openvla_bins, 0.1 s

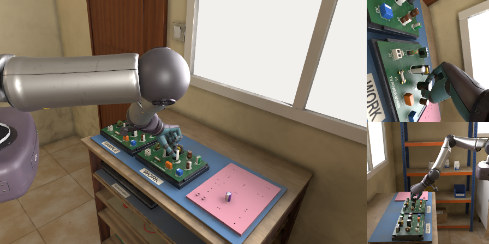R -33 112 938, 45 84 30, 22 -43 87, 11, tips 15 28 124, 15 63 125, 6 45 63, -10 43 56, -22 42 51. Camera 1407, 6 -89 -45

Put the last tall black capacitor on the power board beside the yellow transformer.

130 129 129 128 128 128 0 128 128 128 128 128 128 128 128 128 128 128 128 128 128 128
